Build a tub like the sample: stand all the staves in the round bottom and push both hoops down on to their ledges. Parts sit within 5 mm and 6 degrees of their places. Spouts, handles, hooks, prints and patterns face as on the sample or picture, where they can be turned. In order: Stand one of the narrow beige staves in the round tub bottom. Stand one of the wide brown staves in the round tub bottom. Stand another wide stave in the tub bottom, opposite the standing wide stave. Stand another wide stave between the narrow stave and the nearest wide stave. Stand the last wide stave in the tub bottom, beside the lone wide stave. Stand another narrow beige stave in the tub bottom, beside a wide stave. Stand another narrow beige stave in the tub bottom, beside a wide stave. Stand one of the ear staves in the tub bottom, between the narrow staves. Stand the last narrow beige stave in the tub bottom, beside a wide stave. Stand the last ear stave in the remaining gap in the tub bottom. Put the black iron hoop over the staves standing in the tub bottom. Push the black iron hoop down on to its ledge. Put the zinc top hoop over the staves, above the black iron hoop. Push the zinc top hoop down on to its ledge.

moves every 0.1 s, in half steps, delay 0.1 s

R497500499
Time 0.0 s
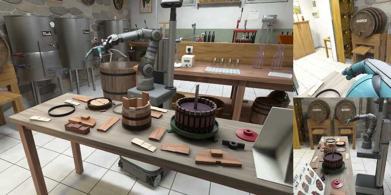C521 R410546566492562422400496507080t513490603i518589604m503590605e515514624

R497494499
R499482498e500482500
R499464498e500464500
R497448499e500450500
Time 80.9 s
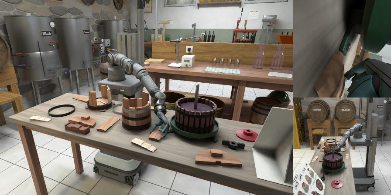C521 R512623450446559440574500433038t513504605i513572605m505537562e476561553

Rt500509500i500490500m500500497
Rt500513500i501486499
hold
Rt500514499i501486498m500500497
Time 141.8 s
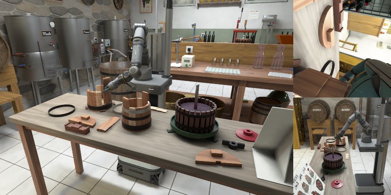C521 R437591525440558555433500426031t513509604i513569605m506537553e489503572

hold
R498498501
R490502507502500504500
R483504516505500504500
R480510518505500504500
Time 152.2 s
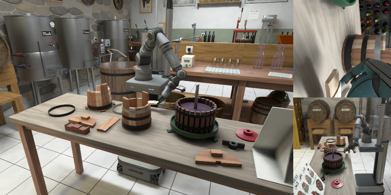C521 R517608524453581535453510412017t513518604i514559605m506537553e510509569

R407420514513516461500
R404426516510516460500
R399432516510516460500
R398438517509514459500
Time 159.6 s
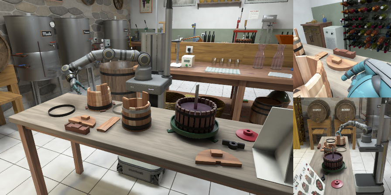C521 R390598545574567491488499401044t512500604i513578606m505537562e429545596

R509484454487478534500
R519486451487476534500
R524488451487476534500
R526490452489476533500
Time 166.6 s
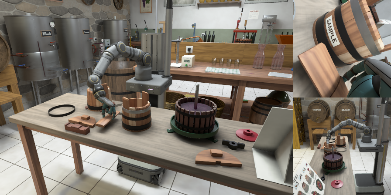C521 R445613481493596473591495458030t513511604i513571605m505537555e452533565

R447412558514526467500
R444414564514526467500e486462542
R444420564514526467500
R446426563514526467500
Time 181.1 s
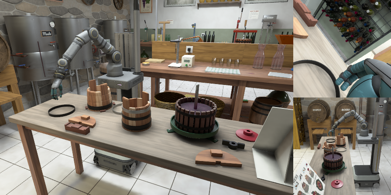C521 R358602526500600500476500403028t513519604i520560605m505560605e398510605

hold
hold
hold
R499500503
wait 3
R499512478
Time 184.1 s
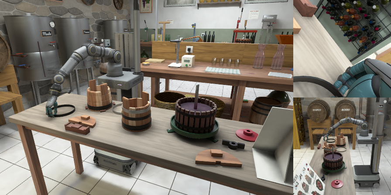C521 R358622503500600500476500403012t513526604i520552605m505551605e397536587

Rt500504500i500495500m500495500
Rt500504500i500495500m500495500
Rt500504500i500495500m500496500
Rt500504500i500495500
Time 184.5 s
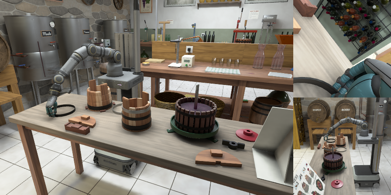C521 R358622503500600500476500403003t513531604i520547605m505545605e397536587

Rt500506498i499498499m500497498
Rt502518492i498493496m499492495
Rt504528485i497488493m498487491
Rt504529484i497487493m498486491
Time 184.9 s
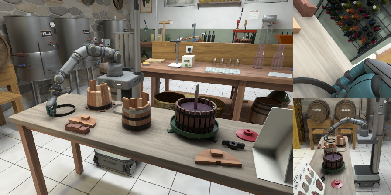C521 R358622503500600500476500403000t513533604i520544605m506543605e397536587

Ri496486493m498485491
Ri494488494
Ri495487494
Ri499485493
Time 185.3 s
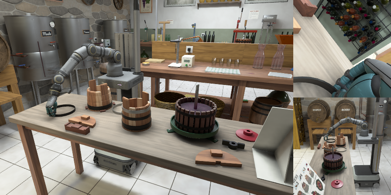C521 R358623503500600500476500403000t513535604i519543605m505543605e397536587

hold
hold
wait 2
R501498502
hold
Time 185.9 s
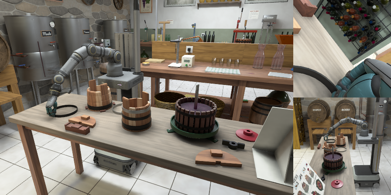C521 R358622503500600500476500403000t513535604i516545605m505541604e396536587

Rt502527484i499484492m499487492
hold
hold
R497472499510500497500i496486493
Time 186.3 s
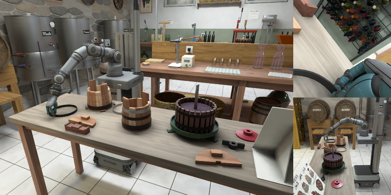C521 R358622503500600500476500403000t514534604i521543605m505542605e397536587

R498444496521500493500t502528484i495488494
R499420494532500492500
R500410496535502493500
R508396502525510496500
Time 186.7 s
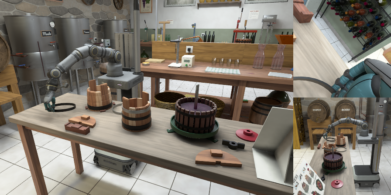C521 R358612503504599514477514404000t513533604i521542604m505542605e400536585

R519386510512518498500t502530484i496490495
R533382519504524498500
R546386525502528499500
R557394533502532499500
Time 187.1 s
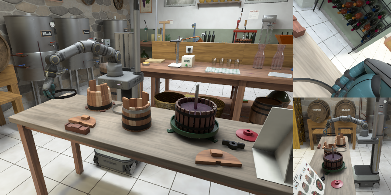C521 R362592505508598521466522409000t513533604i520542604m505542605e405530585

R565402540500536500500
R573412547500540500500
R578422551502542499500e584428550
R583436557502542499500
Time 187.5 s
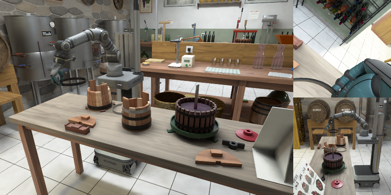C521 R374574513512598518445521419000t513533604i520543604m505542605e418512593

R586450563502542499500
R589468568502542499500
R589486568502540499500
R578508560502534499500
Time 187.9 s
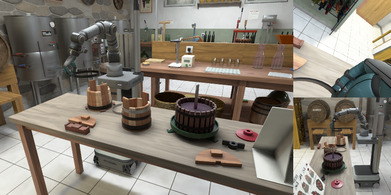C521 R391565524517598514425522437000t513533604i520543604m505542605e432500605

R560526547502526499500
R535534531502516499500
R517532516502510499500
R505520504
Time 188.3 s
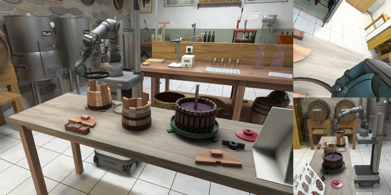C521 R401569532519598511417522449000t513533604i520543604m505542605e437496614

R500510500502502499500
R498502501
hold
hold
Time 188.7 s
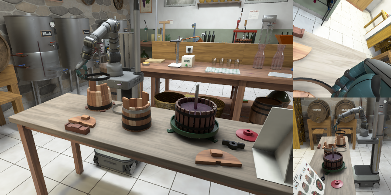C521 R402572533519598511416522451000t513533604i520543604m505542605e438496613

Rt504529484i497489495
hold
hold
hold
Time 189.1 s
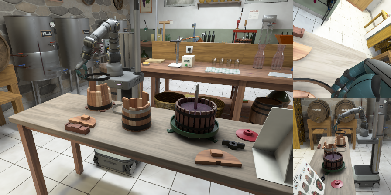C521 R402572533519598511416522451000t513533604i521542604m505542605e438496614

Rt503530484
Rt502530484
hold
hold
hold
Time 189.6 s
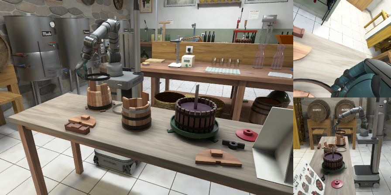C521 R402572533519598511416522451000t513533604i521542604m505542605e437496614

R500504496507500501500
R501508493514500504500
R501512490517500507500
R502514492517500507500
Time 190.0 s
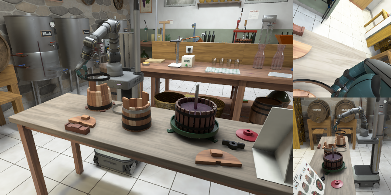C521 R402573532518597515415523452000t513533604i521542604m505542605e438497611

R503516496512500505500
R500520500
R495518503
R490516507
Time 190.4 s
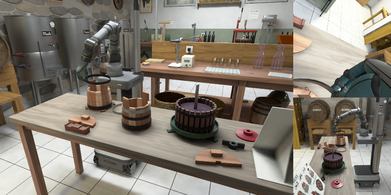C521 R402576531514596523415523454000t513533604i521542604m505542605e441500606

R488514511499500498500
R488514511497500495500
R490514507493500492500
R493514504493500490500
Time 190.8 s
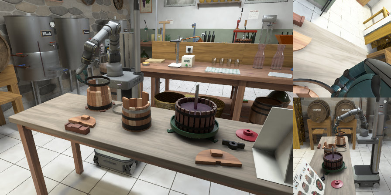C521 R401579533515596522415524453000t513533604i521542604m505542605e440500607

R498520501492500489500
R500526500492500489500
R501532497493500492500
R501536497495500496500
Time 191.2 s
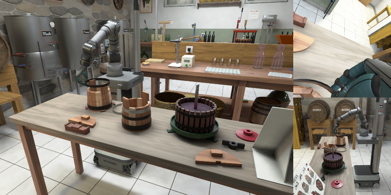C521 R400582533520596517416526452000t513533604i521542604m505542605e438499607

R499534498
R498530501
R498520501
R500512500
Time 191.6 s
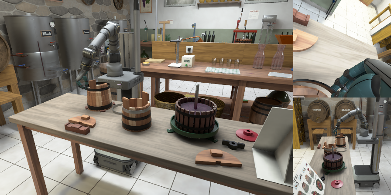C521 R401589533523596515417527452000t513533604i521542604m505542605e438501605

hold
hold
Rt502514494i501503501m500501500
Rt500488500i500508501m500508500
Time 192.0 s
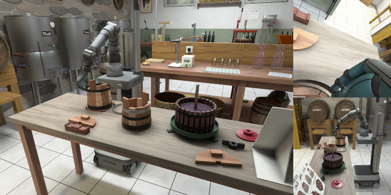C521 R401591533523596514417527451000t513533604i521542604m505542605e438501604

Rt501490499i499508501
Rt502490498i499508500m501508499
Rt500491500i499508500m500510501
Rt499496501i499506500m499506501
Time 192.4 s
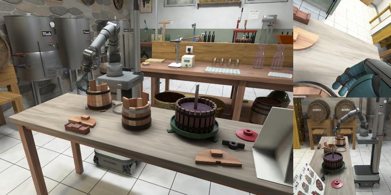C521 R401591533523596515417527452012t514525603i521550605m505550605e438501604

Rt498499502i498503500
R498500501t499502501i498501500
Rt499502500i498500500
hold
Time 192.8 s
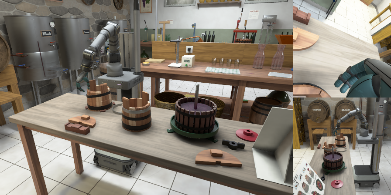C521 R401591533523596515417527452021t513521605i519555605m504556606e438501604

hold
hold
R512486505499502503500
R528474514497506506500
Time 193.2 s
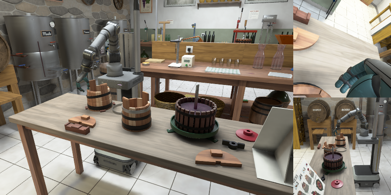C521 R401591533523596515417527452020t513523604i518555605m504556606e438501604

R556472529493508513500
R580482539491510516500
R594492544490512519500
R595496546490512519500e546488559
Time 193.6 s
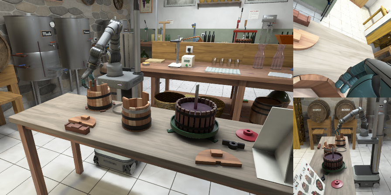C521 R410587537517598510413520455020t513523604i518555605m504556606e443497612

R589500543492512518500
R582502538491510516500
R567508532494508515500
R549512524495506512500
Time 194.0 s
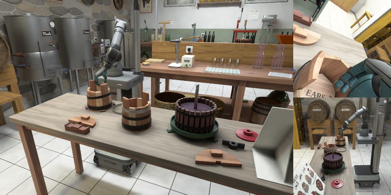C521 R427587545505600503408506461020t513523604i518555605m504556606e451496622

R525520512497504506500
R506526503
R497530499
R495530498
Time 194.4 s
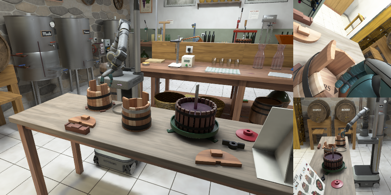C521 R433590548500600500407500463020t513523604i518555605m504556606e456497624

R496530500
R497528499t500501501
R500522500t500502501
R503514501
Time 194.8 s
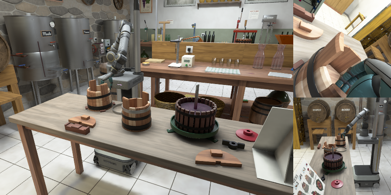C521 R433596548500600500407500463021t513522604i518555605m504556606e460500621

R504510503t500504500
R504512503t500504499
R500514500t500503498
R495516498t499500498
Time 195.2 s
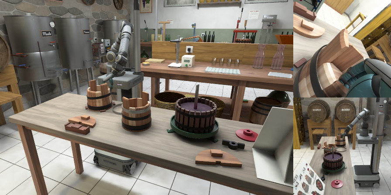C521 R434598548500600500407500463018t513524605i518555605m504556606e461501621

R493518499t499497499
R493522499t499494500
R495526498t499493501
R496522497t499494502
